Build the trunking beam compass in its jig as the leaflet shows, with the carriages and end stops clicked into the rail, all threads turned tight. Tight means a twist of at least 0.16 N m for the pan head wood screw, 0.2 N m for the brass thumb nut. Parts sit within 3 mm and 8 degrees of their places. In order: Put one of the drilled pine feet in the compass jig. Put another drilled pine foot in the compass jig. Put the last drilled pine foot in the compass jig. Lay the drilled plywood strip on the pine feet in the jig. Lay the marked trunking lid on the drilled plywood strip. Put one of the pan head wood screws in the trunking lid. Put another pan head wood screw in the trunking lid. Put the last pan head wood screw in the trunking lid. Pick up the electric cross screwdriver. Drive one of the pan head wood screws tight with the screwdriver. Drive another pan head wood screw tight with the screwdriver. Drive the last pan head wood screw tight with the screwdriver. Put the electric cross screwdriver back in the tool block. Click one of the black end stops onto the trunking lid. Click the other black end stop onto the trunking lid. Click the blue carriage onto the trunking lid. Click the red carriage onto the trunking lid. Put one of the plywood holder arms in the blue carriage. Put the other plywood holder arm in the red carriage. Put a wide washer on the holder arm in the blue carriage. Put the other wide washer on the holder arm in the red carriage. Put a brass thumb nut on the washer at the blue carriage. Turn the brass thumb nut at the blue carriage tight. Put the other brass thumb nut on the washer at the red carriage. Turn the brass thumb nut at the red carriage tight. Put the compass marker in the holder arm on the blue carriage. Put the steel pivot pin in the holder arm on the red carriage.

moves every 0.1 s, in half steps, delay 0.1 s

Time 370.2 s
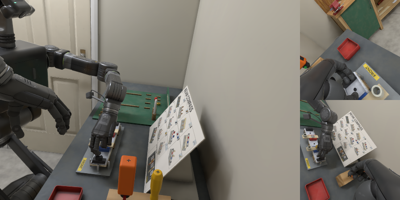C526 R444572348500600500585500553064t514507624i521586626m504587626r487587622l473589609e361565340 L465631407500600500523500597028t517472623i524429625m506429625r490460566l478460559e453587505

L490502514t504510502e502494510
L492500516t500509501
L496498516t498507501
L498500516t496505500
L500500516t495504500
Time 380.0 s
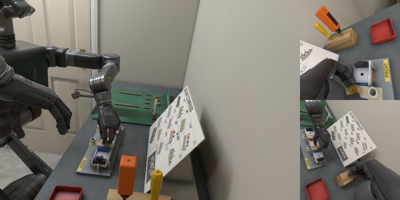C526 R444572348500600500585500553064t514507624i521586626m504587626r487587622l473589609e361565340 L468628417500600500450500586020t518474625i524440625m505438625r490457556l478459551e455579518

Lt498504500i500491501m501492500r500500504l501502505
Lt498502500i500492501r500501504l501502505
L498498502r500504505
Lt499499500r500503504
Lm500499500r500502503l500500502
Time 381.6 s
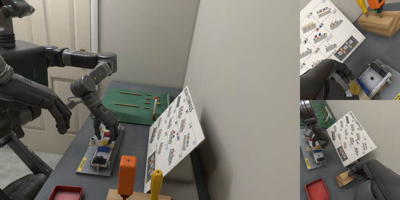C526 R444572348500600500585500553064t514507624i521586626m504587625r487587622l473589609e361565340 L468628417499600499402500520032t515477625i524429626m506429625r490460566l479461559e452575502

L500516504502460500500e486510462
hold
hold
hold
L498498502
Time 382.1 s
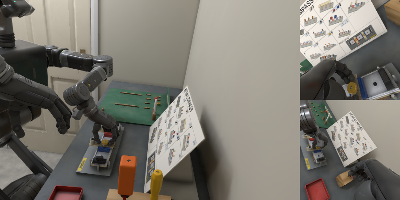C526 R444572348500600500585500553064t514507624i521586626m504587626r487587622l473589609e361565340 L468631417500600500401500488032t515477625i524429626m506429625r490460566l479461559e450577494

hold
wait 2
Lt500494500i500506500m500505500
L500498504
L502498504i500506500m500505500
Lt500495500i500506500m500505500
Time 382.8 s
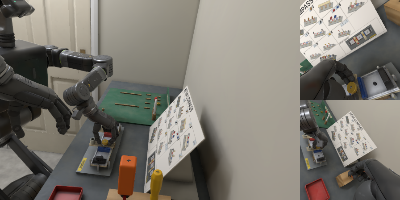C526 R444572348500600500585500553064t514507624i521586626m504587626r487587622l473589609e361565340 L468631417500600500401500488024t515473625i524434626m506433625r490460566l479461559e450577494

L504498502t500500499i500506500m500505500
Li500502499m500505500
L502498502498506498500t501491498i500504499m500502499
L500498502498518498500t503476493i499508497m500506497r500500498l500499498
L500496502500528500500t504465487i498514495m500511494r500500497l501500497
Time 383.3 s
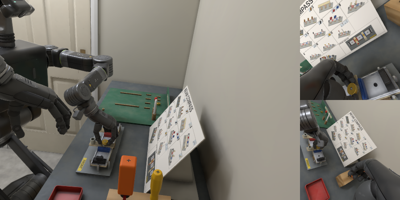C526 R444572348500600500585500553064t514507624i521586626m504587625r487587622l473589609e361565340 L468631417500600500401500490020t514474624i524439625m506439625r490460566l479461559e450577494

L500496502500534500500t504464486i497514495m500512494l501499497
L502496502500534500500t504464485i497515494m499513493r500500497l501499498
L502498502498534500500i497516494r500500497l500500498
L502498500498534500500t501465485m499513494l500500498
L502496500500534498500t500466485r499500497l500500498
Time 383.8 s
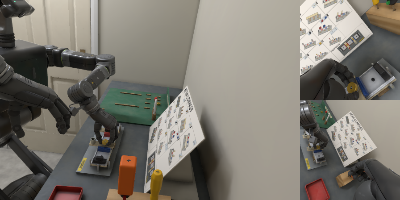C526 R444572348500600500585500553064t514507624i521586626m504587626r487587622l473589609e361565340 L468631417500600500401500516016t518471625i524439625m505440624r491460562l479460556e452577501

L502496500500534498500e506494524
L500496500498534500500t498466485m501511495r500499497l500499498
L502496500498528500500
L502496500498522500500t495467486r500499498l500499498
L500496498500516498500
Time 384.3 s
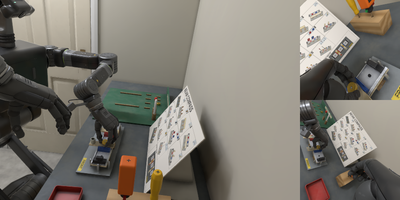C526 R444572348500600500585500553064t514507624i521586626m504587625r487587622l473589609e361565340 L468631417500600500410500543015t522470624i525440625m505440624r490459558l479459553e454577508

L500498502500512500500t493467485i497514494r499499499l500499499
L502498502500510500500
L502498504500512500500
L502498504500516500500
L502498504500524500500t492467485i497512495r500499499
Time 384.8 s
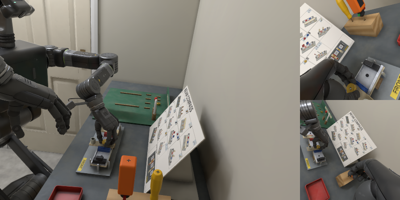C526 R444572348500600500585500553064t514507624i521586626m504587626r487587622l473589609e361565340 L468631417500600500415500553014t520470624i524442625m506439625r490458556l478458551e454577509

L502498504498526498500
L502496504498522498500
L502498504500516500500
L504498504500512500500t490467485m499514493
L502498504500498500500t491469486i499510496m499516492
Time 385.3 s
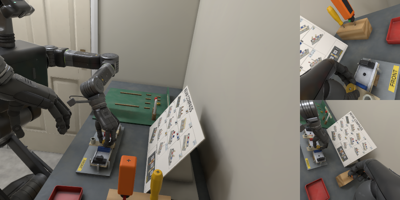C526 R444572348500600500585500553064t514507624i521586626m504587625r487587622l473589609e361565340 L467631416500600499426500567013t519468624i523443624m506437625r490457556l478458551e455578513

Li499507497m499517492
hold
Li499503499m500519491
hold
hold
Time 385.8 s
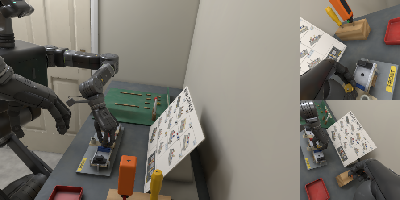C526 R444572348500600500585500553064t514507624i521586626m504587626r487587622l473589609e361565340 L467631416499600499425500567010t515467623i523447623m506436625r490457556l478458551e455578513

L504494506t496478491i499502499m498515493
L502490504t498492498i500501500m499505498
L500484504t500501500i500499500m499500500
L502476504t500501500m500499500
L500472504t500501500i500499500m500499500
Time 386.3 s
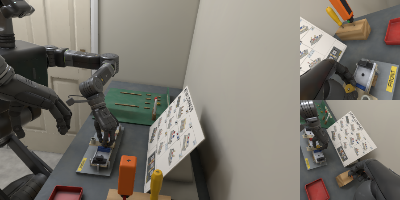C526 R444572348500600500585500553064t514507624i521586626m504587626r487587622l473589609e361565340 L467630416499600499425500566015t516470624i523445624m507434626r490457556l478458551e455577513

L500476504t499501499i500498499m500498499
Lt499505500i500492501m500495500r500501502l500501501
Lt499508501i501487502m500494500r500501504l500502503
Li501488502m500496500l501502506
L498498502i500492501r500501506l500501504
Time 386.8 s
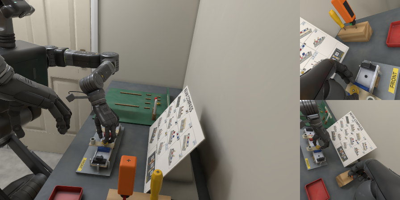C526 R444572348500600500585500553064t514507624i521586626m504587625r487587622l473589609e361565340 L467627416500600500425500566030t515476624i524433625m507429626r490458559l478460554e455576513

Ll500500502
Li500498500r500501505l500500502
Lr500501503
Lr500500502
Lr500500501l501500501
L500496504500480498500t500499500i500501500m500501500l501500501
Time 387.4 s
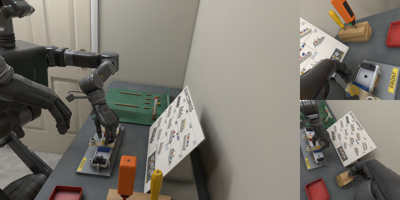C526 R444572348500600500585500553064t514507624i521586626m504587626r487587622l473589609e361565340 L467627416500600500425500566034t515478625i524429625m507428625r490460566l478460558e455576513

L502496510500446498500
L502500510500416500500e488486438
L502508506500400500500l500501501
L500514502502410498500
L498522504502432500500
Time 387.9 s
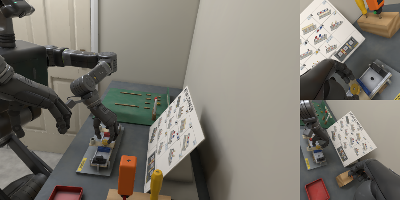C526 R444572348500600500585500553064t514507624i521586626m504587626r487587622l473589609e361565340 L468628417500600499401500513032t515477625i524430625m507429625r490460566l479461559e451576498

L500518504502460500500
L500510506500482500500
hold
hold
hold
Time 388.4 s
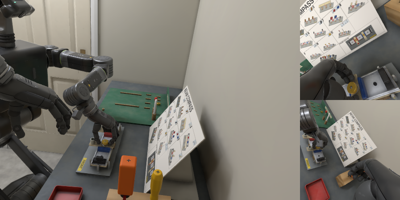C526 R444572348500600500585500553064t514507624i521586626m504587626r487587622l473589609e361565340 L468631417500600500401500488032t515477625i524430625m507429625r490460566l478461560e450578494

hold
Lt500494500i500504500m500505500
L500496502
Lt500494500i500504500m500505500
L500498502i500504500m500505500
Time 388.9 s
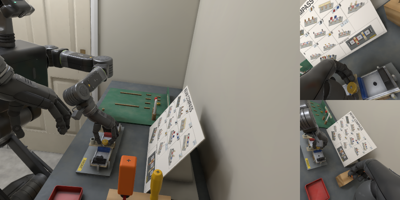C526 R444572348500600500585500553064t514507624i521586626m504587626r487587622l473589609e361565340 L468631417500600500401500488025t515473625i524433625m507433625r490460566l478461560e450578494

L502498502t500500499i500504500m500505500
Li500505500m500501500
Li500505500
L500498502i500505500
Lt501491498i499502499m499505498
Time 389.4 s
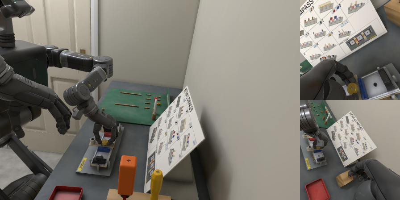C526 R444572348500600500585500553064t514507624i521586626m504587626r487587622l473589609e361565340 L468631417500600500401500488022t515474624i524438626m507436626r490460566l478461560e450578494

Lt502479494i498507497m499510496r500500497l501499498
L498498504500512500500t502478494i498507497m499510496
L500496504500526500500t502477493i498509497m500510496r500500497l501499497
L500496504500534500500t502476492i498510496m500511495r500500497e510492528
L500496502500532500500t502473490i498512495m500512494r500500497l500500498
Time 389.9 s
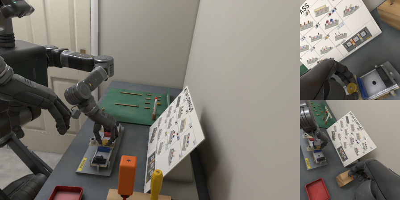C526 R444572348500600500585500553064t514507624i521586626m504587625r487587622l473589609e361565340 L468631417500600500400500503018t516472624i523439625m506439625r490460563l479460557e451577497

L500496502500520500500t502470488i498514495m499513494r500500497l500500498
Lt501467486i498515494m499514494r500500497l500500498
Lt500468487l500499498
Lr500499497l500499498
Ll500499498
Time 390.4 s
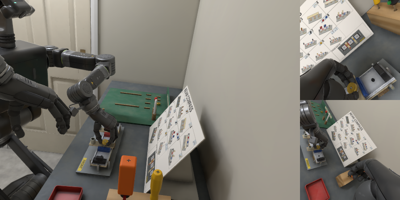C526 R444572348500600500585500553064t514507624i521586626m504587626r487587622l473589609e361565340 L468631417500600500401500512016t517471624i523439625m505439625r490460559l478460554e452577499

L500498502500508498500
L500498502500522498500
L500496502500524500500t499468487r500499499l500499499
hold
L500498502498504500500
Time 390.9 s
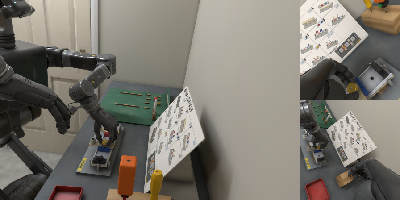C526 R444572348500600500585500553064t514507624i521586626m504587626r487587622l473589609e361565340 L468631417500600501403500524016t518471624i523439625m505440625r490458557l478458551e453577502

Lt497468487r499499499
hold
L500498502500504500500
L500498502500514500500t496469487r500499500
L498496500500524500500
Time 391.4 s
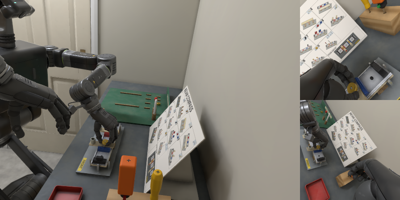C526 R444572348500600500585500553064t514507624i521586626m504587626r487587622l473589609e361565340 L468631417500600500404500527016t518471624i523439625m505440624r490458556l478458551e453577503

L498496502500520500500
Lt495469486
hold
Lt494469487m501512494
hold
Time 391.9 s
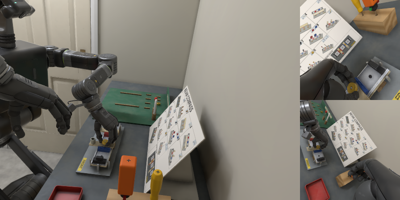C526 R444572348500600500585500553064t514507624i521586626m504587625r487587622l473589609e361565340 L468631417500600501406500535016t518470624i523439625m505440625r490457556l478458551e453577505

L498498500498508498500
L498498500498518500500e502494510
L498496500500518500500t493469487
hold
hold
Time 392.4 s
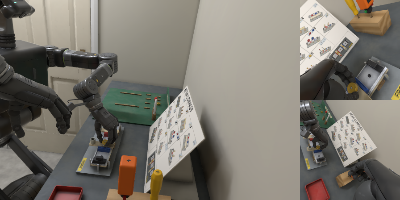C526 R444572348500600500585500553064t514507624i521586626m504587625r487587622l473589609e361565340 L468631417500600500410500543016t515471624i523439625m506439625r490457556l478458551e454576507

hold
hold
L498498502498512500500
L498498502500520500500
L498496502500518500500
hold
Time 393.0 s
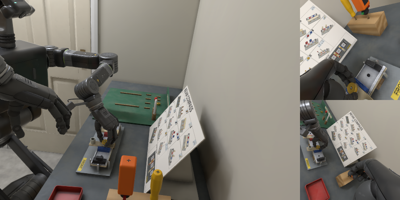C526 R444572348500600500585500553064t514507624i521586626m504587626r487587622l473589609e361565340 L468631417501600500412500548017t514471624i523439625m506439625r490457556l478458551e454577509

hold
L500496502500488500500t497476491i498511496m499510496
L498496502500476500500t498492498i500504499m500504499
L498498502500472500500t500501500i500499500m500499500
L498498502500476500500t501501500i500499500
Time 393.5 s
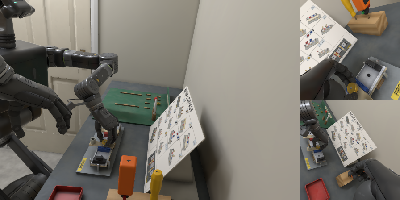C526 R444572348500600500585500553064t514507624i521586626m504587626r487587622l473589609e361565340 L468631417500600500409500541018t513472624i524439625m506439625r490457556l478458551e453577506

L498498504500486500500t501501500i500498500m500498500
L498498504500494500500t501502500i500497500m500498500
Lt501505500i500494500m500494500r500501501l500501501
L498498502i500493500m500493500r500500503
Lt500503500r500501504l500502503
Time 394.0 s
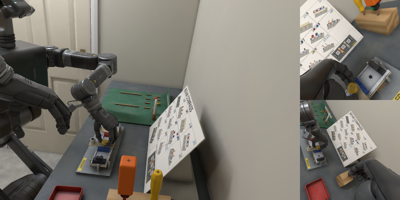C526 R444572348500600500585500553064t514507624i521586626m504587626r487587622l473589609e361565340 L468631417500600500405500533025t514475624i524435625m506435625r490457556l478458551e453577505

Lt501500500r500501503l501502506
Lt500499500r500503504l501501504
Lr500502504l501500503
Ll500500502
L498486504t500502500i500498500m500498500r500500502
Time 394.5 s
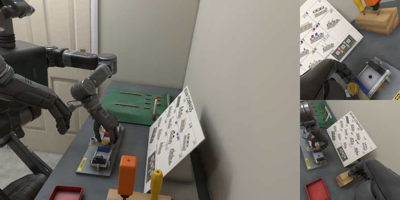C526 R444572348500600500585500553064t514507624i521586626m504587625r487587622l473589609e361565340 L468631417500600501405500533033t515477624i524430625m506429625r490460563l478460557e453577505

L500464508r500500502
L504452528498496500500r500500502l501500501
L510456564500490500500e506470550
L514472596500484500500e508478576
L518484614500482500500e506486590
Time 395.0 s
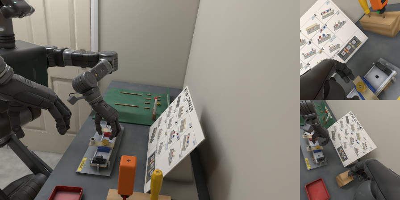C526 R444572348500600500585500553064t514507624i521586626m504587626r487587622l473589609e361565340 L469624423500600500404500530036t515479624i524428625m506428625r490460566l479461559e454573510

L518496616500482500500
L518498618500482500500
L518498614500482500500
L518498616502482502500e484500598
L518498616502482502500e478500594
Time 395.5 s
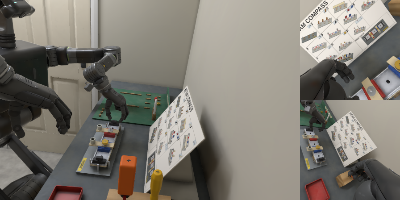C526 R444572348500600500585500553064t514507624i521586626m504587626r487587622l473589609e361565340 L474622452501600499401501514036t515479624i524428625m506427625r490460566l479461559e454572535

L518498618500482500500e470500598
L520500616500484500500e464500594
L524498614500484500500
L534498610502482500500
L546498606500482500500
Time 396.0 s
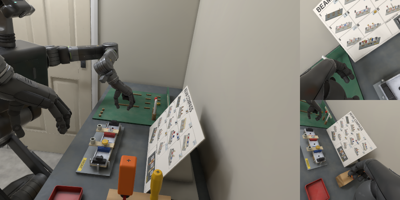C526 R444572348500600500585500553064t514507624i521586626m504587626r487587622l473589609e361565340 L480622480500600500400500499036t515479624i524428625m506427625r490460566l479461559e446572560

L558500598500482500500
L568500592500482500500
L574498588500482500500e478498528
L576496588502482500500
L574496586502484498500
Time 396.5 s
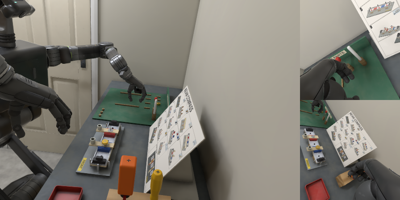C526 R444572348500600500585500553064t514507624i521586626m504587626r487587622l473589609e361565340 L496622505500600500402500483036t515479624i524428625m506427625r490460566l479461559e438574574

L574498588500484498500
L574498588500482498500
L574498588500482500500
L572500584500482500500e504498494
L572506582500482498500e512498486
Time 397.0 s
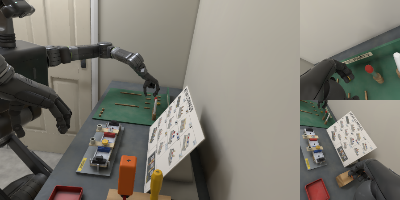C526 R444572349500600500585500553064t514507624i521586626m504587626r487587622l473589609e361565340 L518622530499600500406499467036t515479624i524428625m506427625r490460566l479461559e436575576

L560518568500484498500
L540540548500486498500
L522548526500490498500
L508546510
L500530502502498498500
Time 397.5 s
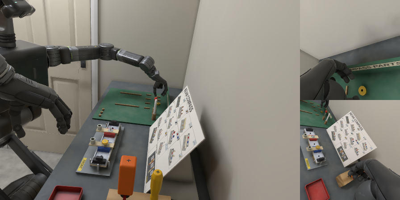C526 R444572349500600500585500553064t514507624i521586626m504587626r487587622l473589609e361565340 L529630543500600499410499456036t515479624i524428625m506427625r490460566l479461559e438578573

L498512498
L498500498
hold
hold
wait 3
L498496498
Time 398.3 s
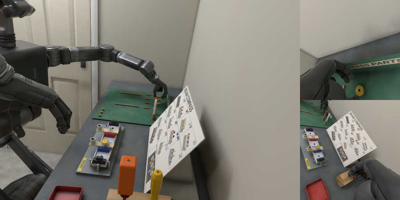C526 R444572349500600500585500553064t514507624i521586626m504587626r487587622l473589609e361565340 L530634543500600500411500455036t515479624i524428625m506427625r490460566l479461559e439579573

hold
hold
L498498500
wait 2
L498512500
L498526500
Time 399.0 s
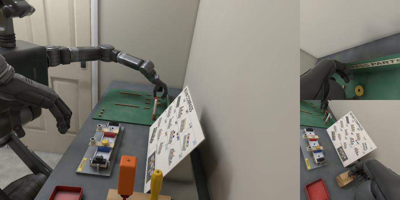C526 R444572349500600500585500553064t514507624i521586626m504587626r487587622l473589609e361565340 L530634543500600500411500455036t515479624i524428625m506427625r490460566l479461559e439579572

L498536500
L498534500
L498530502
L498522500
L498510500
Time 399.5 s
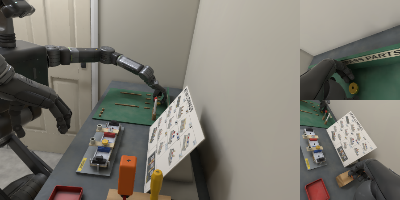C526 R444572349500600500585500553064t514507624i521586626m504587625r487587622l473589609e361565340 L530643543500600500411500455036t515479624i524428625m506427625r490460566l479461559e439582572

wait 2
Lt500497500i500502500m500503500
Lt500495500i500504500m500505500
Lt500495500m500505500
Lt500496500i500504500m500505500
Lt500496500i500504500m500505500
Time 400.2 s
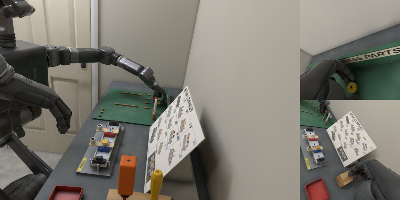C526 R444572349500600500585500553064t514507624i521586626m504587626r487587622l473589609e361565340 L530644543500600500411500455029t515475624i524431625m506432625r490460566l479461559e439583572

Lt500496500i500504500m500505500
Lt500496500i500504500m500505500
Lt500501500i500504500m500500499
Li500504500m500500499
Lt500495499i499500500m500503499
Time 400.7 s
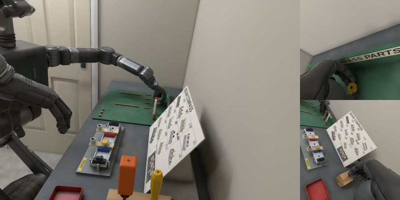C526 R444572349500600500585500553064t514507624i521586626m504587626r487587622l473589609e361565340 L530643543500600500411500455021t515473625i524436625m506436626r490460566l479461559e439583572

Lt501488497i499501499m500506498r500499498l500500499
Lt501489498m500505499r500500497l500500497
Lt501490498i500504499m500506499
L498492500t500490498m500506498r500500497
L498484500r500500497l501499498
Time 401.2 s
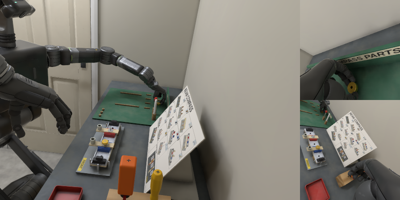C526 R444572349500600500585500553064t514507624i521586626m504587626r487587622l473589609e361565340 L530643543500600500411500455019t516471624i524436625m506437626r490460563l479460557e439583572

L498468500498498500500i499504499l501499498e502482500
L494452498500496500500r500500497l501499498
L480436480500492500500l500500498
L462434458500486500500
L444450436500480500500t500489497m500506498r500499498l500500498
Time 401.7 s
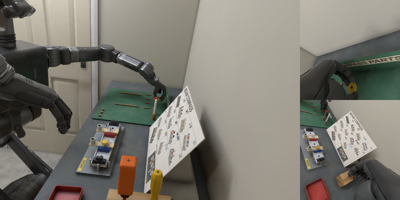C526 R444572349500600500585500553064t514507624i521586626m504587626r487587622l473589609e361565340 L527633540500600500413500452019t516471625i524436625m506437626r490460559l479459553e439578572

L434468422500480500500t500488496i499505498m500507497
L428480414500480502500t500487496i499506498m499508497l500499498
L426484414500480502500t500486496r500499499e520486470
L426486414500478502500
L428486416500478500500r499499499
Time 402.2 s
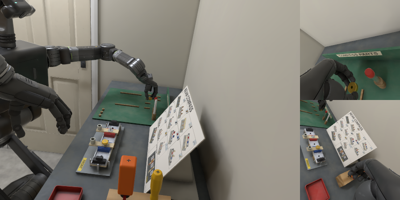C526 R444572349500600500585500553064t514507624i521586626m504587626r487587622l473589609e361565340 L512627522501600500422500438018t516470624i524437625m506438625r490459557l478459551e441576569

L426486412500478502500t500487496r499499499
L428486412500480502500e532488438
L432488408500480502500e532472428
L438490406500480502500e530452414
L444494402500480502500e526442402
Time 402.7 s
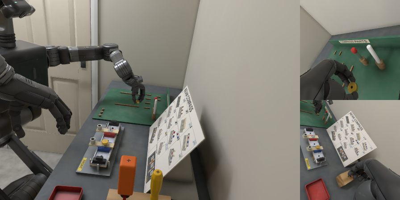C526 R444572348500600500585500553064t514507624i521586626m504587625r487587622l473589609e361565340 L493623498501600500436500423018t516470624i524437625m505438625r490458556l478459551e450570551

L450494398500480500500e520438392
Re502500502 L456498400500478500500e512442384
L458498398500478502500e502446376
L458498398500480502500e490446376
L460494398498480500500e480450374
